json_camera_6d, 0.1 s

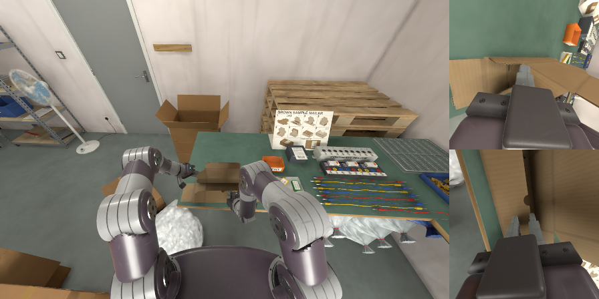R 32 260 863, -29 -9 95, -2 -99 -10, 22. L -148 149 881, 63 29 72, 76 -40 -51, 0. Base. Camera 839, 0 -71 -70
{"right": {"position": [0.032, 0.260, 0.863], "rotation": [-0.956, 0.048, -0.289, -0.019, -0.995, -0.103], "gripper": 0.022}, "left": {"position": [-0.148, 0.149, 0.881], "rotation": [-0.134, -0.870, 0.475, 0.764, -0.396, -0.509], "gripper": 0.000}, "base": [0.000, 0.000, 0.000]}

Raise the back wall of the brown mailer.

{"right": {"position": [0.031, 0.264, 0.867], "rotation": [-0.955, 0.042, -0.295, -0.016, -0.996, -0.090], "gripper": 0.024}, "left": {"position": [-0.145, 0.180, 0.864], "rotation": [-0.114, -0.850, 0.514, 0.767, -0.404, -0.498], "gripper": 0.000}, "base": [0.000, 0.000, 0.000]}
